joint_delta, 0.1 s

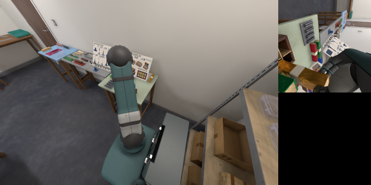R joints 52 31 118 -25 -65, 408 -487 219, -11 -74 -66, 99 -10 -6, 25, tips 15 27 124, 24 68 125, 6 67 125. Torso joints 708. Base. Head -64 50. Camera -26 103 855, 28 -58 -77, -90 -44 0

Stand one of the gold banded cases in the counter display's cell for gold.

R500509501489500485t501513497i499494498m500493497 B500500500
